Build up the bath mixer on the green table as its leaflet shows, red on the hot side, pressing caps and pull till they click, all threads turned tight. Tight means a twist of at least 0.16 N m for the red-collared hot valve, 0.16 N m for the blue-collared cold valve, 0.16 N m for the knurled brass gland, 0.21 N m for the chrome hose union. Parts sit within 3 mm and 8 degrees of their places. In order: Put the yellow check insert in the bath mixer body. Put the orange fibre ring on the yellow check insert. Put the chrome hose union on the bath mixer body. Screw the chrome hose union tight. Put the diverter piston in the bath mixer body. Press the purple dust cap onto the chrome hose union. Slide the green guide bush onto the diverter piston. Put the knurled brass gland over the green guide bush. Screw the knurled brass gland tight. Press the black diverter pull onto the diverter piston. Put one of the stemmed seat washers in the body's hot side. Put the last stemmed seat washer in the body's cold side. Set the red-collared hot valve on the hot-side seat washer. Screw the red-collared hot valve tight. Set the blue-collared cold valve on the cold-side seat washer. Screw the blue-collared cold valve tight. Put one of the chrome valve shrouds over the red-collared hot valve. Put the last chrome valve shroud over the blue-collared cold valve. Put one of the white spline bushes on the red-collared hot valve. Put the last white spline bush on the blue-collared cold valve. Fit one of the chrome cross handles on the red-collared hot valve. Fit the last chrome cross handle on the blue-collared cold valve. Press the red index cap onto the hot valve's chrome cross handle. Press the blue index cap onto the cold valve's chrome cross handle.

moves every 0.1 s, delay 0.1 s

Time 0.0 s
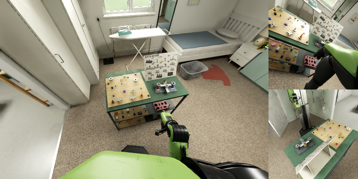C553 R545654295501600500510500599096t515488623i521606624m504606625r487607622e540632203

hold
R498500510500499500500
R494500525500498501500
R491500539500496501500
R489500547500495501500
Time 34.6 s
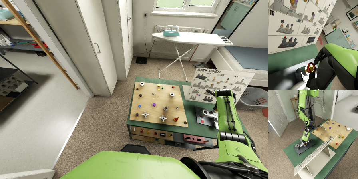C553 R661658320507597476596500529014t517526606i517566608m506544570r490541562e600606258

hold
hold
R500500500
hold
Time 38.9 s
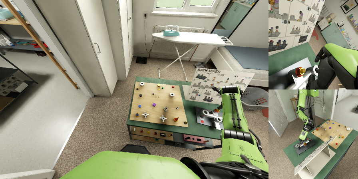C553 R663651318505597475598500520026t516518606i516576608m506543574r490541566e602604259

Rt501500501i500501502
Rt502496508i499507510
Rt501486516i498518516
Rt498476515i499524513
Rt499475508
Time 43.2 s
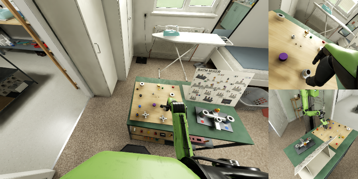C553 R567667330500600500535500594027t515518624i515576625m506543574r490540566e558635235

R499524499500498500500
R500515500
hold
hold
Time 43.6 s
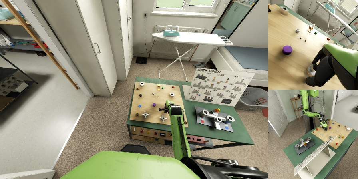C553 R566677330500600500532500595027t515518624i515576625m506543574r490540566e556635233

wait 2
Rt500505500i500496500
Rt500506500
Ri500496500
Rt500505500i500496500
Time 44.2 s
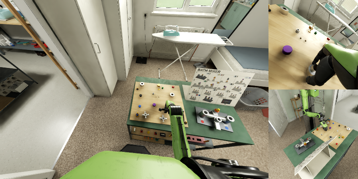C553 R566677330500600500532500595022t515521625i515573625m506543574r490540566e556635233

Rt500504500i500496500
Rt500504500i500496500
Rt500505500i500496500
Rt500499500i500498500
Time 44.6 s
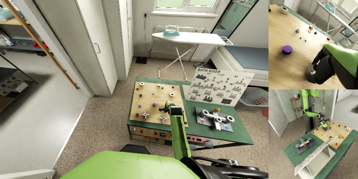C553 R566677330500600500532500595015t515526625i515569626m506543574r490540566e556635233

Rt500504499i500496499m500500499r500500499
Rt501509498i501492498m500500497r500500497
Rt501513497i501489497
Rm500500497r500500497
Ri501489497m500500497r500500497
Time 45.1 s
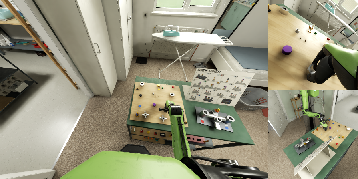C553 R566677330500600500532500595013t515527624i515568625m506543572r490540564e556635233

Rm500500497
Rm500500497r500500497
R500497500m500500497r500500497
R502484500500502500500
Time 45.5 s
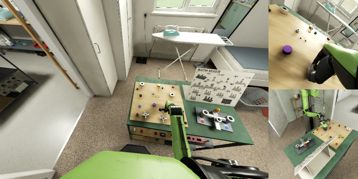C553 R566677330500600500532500595013t515527624i515567625m506543568r490540560e556635233

R507470503500504500500m500500497r500501497
R521467510500510500500
R535472516500515500500
R546480521500518500500t500512497m500501498r500501499
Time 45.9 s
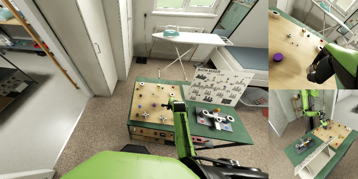C553 R572666333500600500541500591013t515527624i515567625m507543565r490541557e560634237

R550486522500518500500
R551489521500518500500
R551489521500518500500
R552488522500517500500
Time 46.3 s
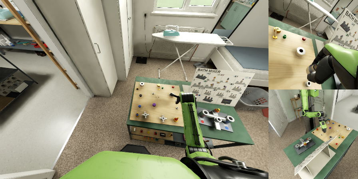C553 R594660342499600500566500575014t515527624i515567625m507544563r490542556e574627251

R551489521500515499500
R545490518500512499500
R536492514500509499500
R521494507500505499500
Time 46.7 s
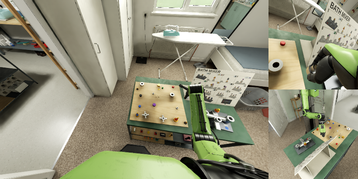C553 R611657349500600500578501563014t515527624i515567625m507544563r490542556e580621260

R508497502
hold
hold
B500500499
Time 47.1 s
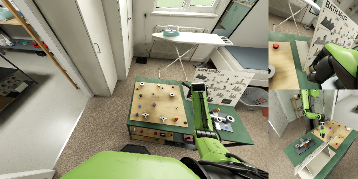C553 R615656351500600500579500561014t515527624i515567625m507544563r490542556e582619263

B500500490
B500500474
R500500498 B500500455
R501500498 B500500441
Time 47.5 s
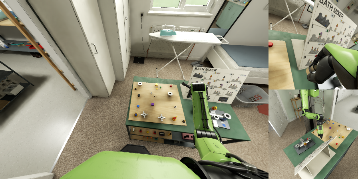C554 R615656350500600500579500561014t515527624i515567625m507544563r490542556e581619264

R501500498501501500500 B500500435
B500500437
R499499500500500500500 B500500445
B500500460
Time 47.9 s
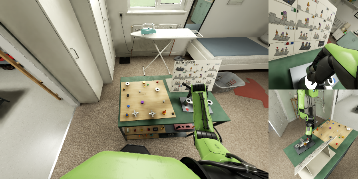C553 R615656350500600501580500560014t515527624i515567625m507544563r490542556e581619264

R499499501 B500500479
R499500501
R498500502
R499499501
